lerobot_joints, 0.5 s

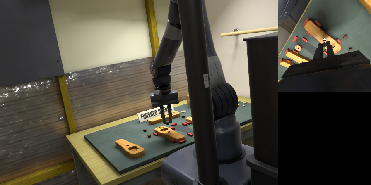R joints 0 16 120 0 45 31, 345 0 89, 0 0 -100, 52 86 0, 15. Torso joints 519. Base. Camera -515 540 437, 88 -44 -20, -47 -87 -15
{"j1.pos": 0.2, "j2.pos": 15.6, "j3.pos": 119.7, "j4.pos": 0.1, "j5.pos": 44.6, "j6.pos": 30.8, "grip.pos": 14, "t1.pos": 519.0, "forward.pos": 0.0, "left.pos": 0.0, "turn_left.pos": 0.0}

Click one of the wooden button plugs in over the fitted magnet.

{"j1.pos": 0.0, "j2.pos": 16.7, "j3.pos": 119.9, "j4.pos": 0.2, "j5.pos": 43.2, "j6.pos": 31.0, "grip.pos": 9, "t1.pos": 519.0, "forward.pos": -0.1, "left.pos": 0.1, "turn_left.pos": 0.0}
